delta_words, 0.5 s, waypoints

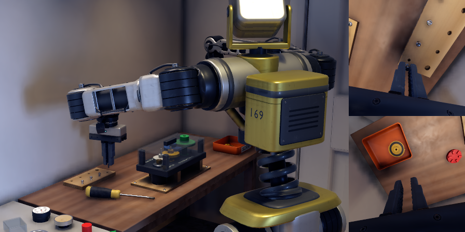R 147 413 1942, 0 100 0, -69 0 -73, 16. L -213 549 1647, 0 100 0, -93 0 36, 8. Base. Camera 600, 0 24 97, 100 0 0

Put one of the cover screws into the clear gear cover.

R right 0 L right 88 up 69 away 16 ccw 39 close 7 B500500500
